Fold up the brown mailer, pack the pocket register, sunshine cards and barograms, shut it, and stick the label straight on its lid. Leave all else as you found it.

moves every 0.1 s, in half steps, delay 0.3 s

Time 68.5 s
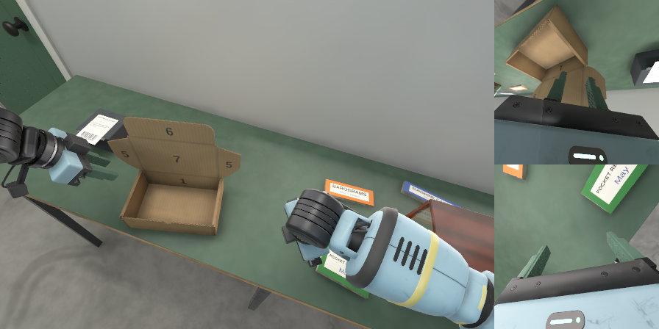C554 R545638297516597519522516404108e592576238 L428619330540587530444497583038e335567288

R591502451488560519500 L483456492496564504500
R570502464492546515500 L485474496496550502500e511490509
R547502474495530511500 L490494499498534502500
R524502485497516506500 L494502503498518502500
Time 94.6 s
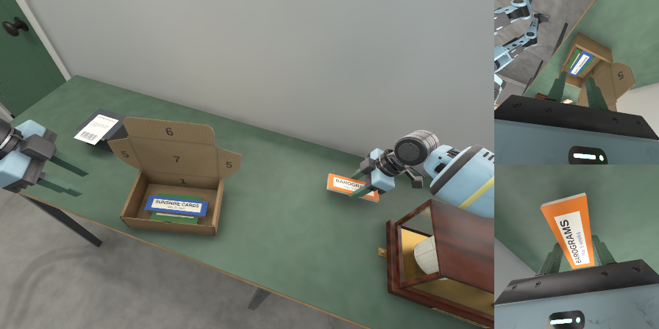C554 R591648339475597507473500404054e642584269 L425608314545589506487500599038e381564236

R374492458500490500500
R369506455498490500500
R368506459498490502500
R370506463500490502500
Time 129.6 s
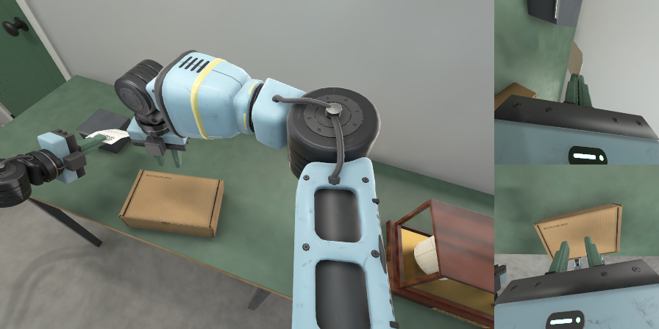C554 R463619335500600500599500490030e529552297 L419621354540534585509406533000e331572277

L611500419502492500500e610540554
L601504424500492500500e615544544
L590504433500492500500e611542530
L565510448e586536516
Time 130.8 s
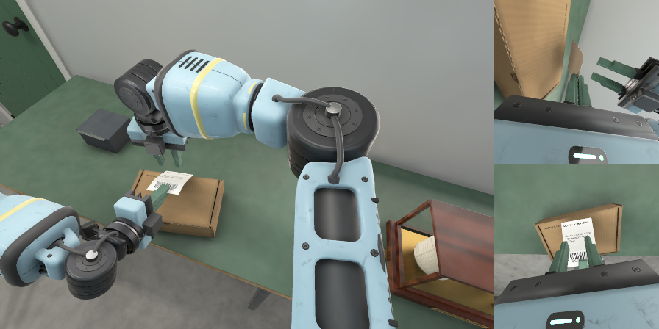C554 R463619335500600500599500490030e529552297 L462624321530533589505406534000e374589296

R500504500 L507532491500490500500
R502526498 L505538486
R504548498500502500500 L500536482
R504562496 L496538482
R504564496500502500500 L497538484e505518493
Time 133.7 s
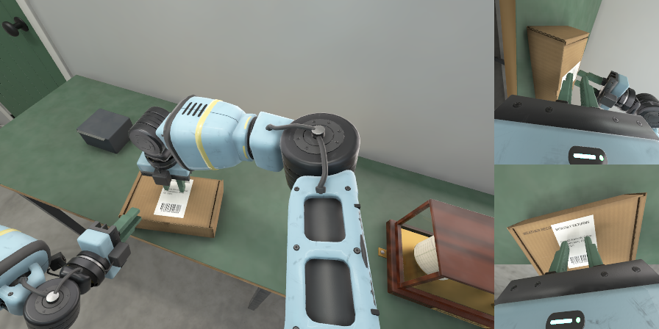C554 R462640328500600500599500488030e530563298 L441634310527534590503406534015e359594290

R500512500 L433486552
L451494537
L474496523
R500510498
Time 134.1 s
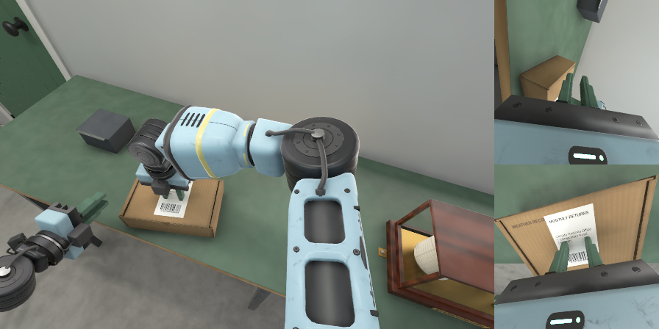C554 R462643325500600500599500488030e530564298 L422631320527533590503406534015e338581281

R499496494
R499482486
R495476468e508478497
R494486454e508480497
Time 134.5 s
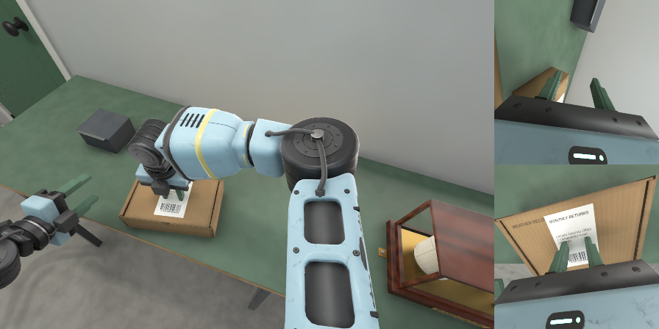C554 R462643325500600501599500488030e530564298 L415630325527533590503406534055e332577277

R496508460
R498522478
R499524490
R500522496
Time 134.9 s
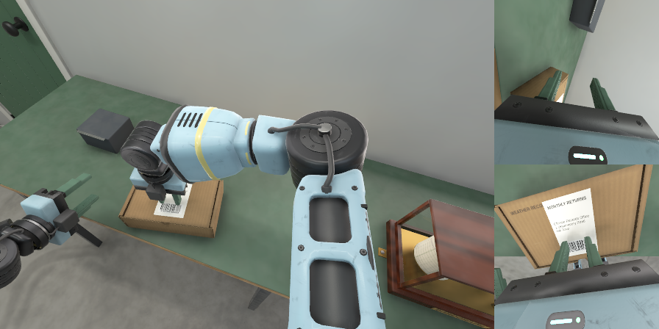C554 R461640319500600500599500488030e531561298 L415630325527533590503406534055e332577277

R500514500
hold
hold
hold
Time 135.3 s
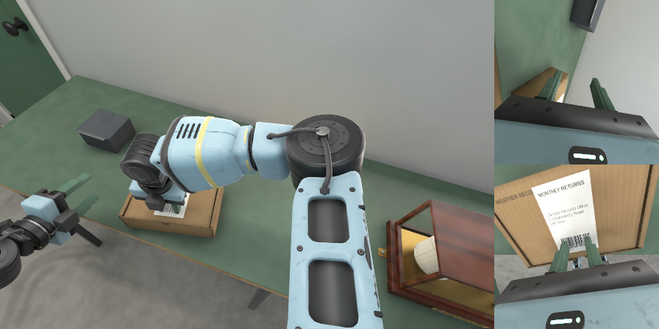C554 R461644316500600500599500488030e531563298 L415630325527533590503406534055e332577277

hold
hold
hold
hold
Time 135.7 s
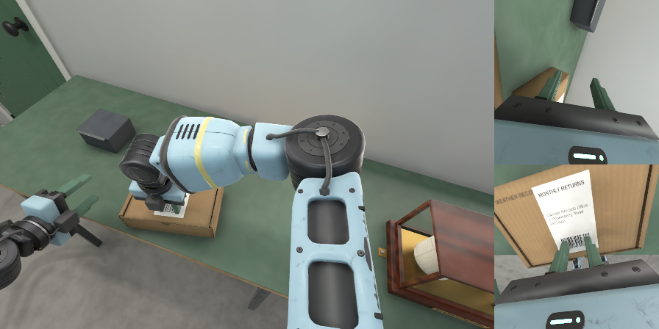C554 R461644316500600501599500488030e531563298 L415630325527533590503406534055e332577277

L498500504
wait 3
R500482500
R502452500
R518424498e529452489
R541418490e548446481
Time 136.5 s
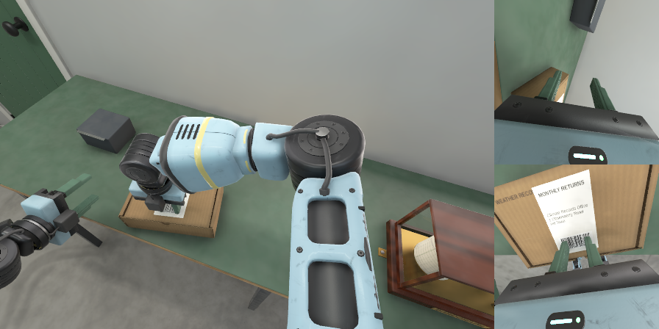C554 R461643316501600501599500488030e531563298 L415630325527533590503406534055e332577277

R573432485e576456473 L502502498
R595452481498500500540e593470463
R603460480
R597460481
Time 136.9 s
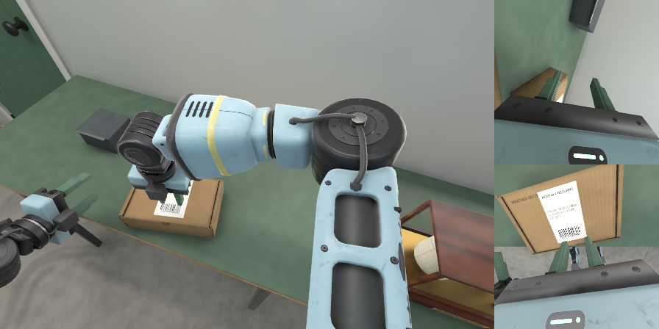C554 R467628315500600501599500488030e537555296 L415630325527533590503406534055e332577277

R577472483
R553482489
R528490495
hold
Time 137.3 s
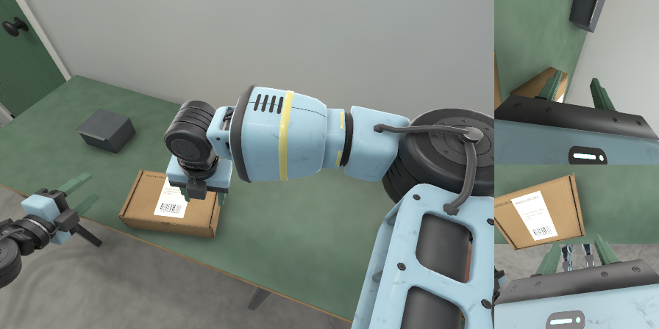C554 R488619311500600500599500488069e557549286 L415630325527533590503406534055e332577277

hold
hold
hold
hold
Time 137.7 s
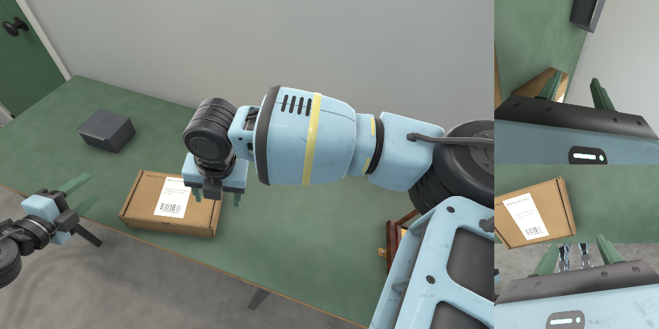C554 R493617309500600500599500488070e564549282 L415630325527533590503406534055e332577277

hold
hold
hold
hold
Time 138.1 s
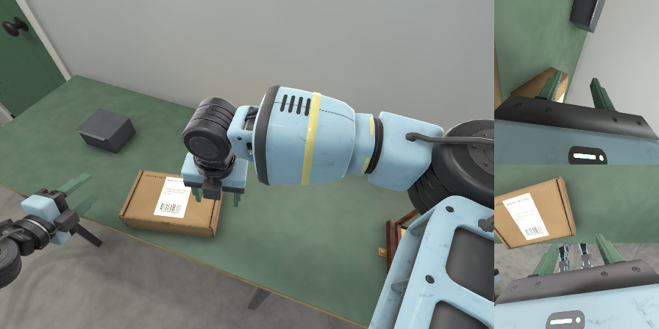C554 R493617309500600500599500488070e564549282 L415630325527533590503406534055e332577277

hold
hold
hold
hold
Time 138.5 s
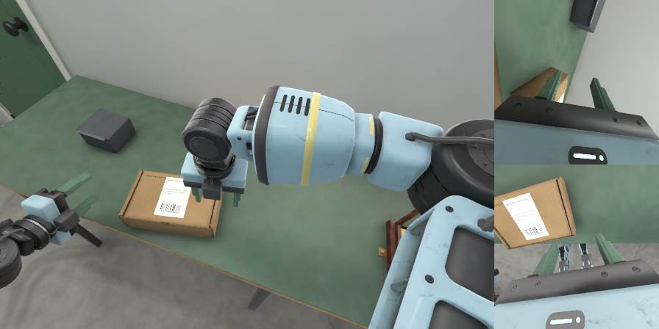C554 R493617309500600500599500488070e564549282 L415630325527533590503406534055e332577277

done
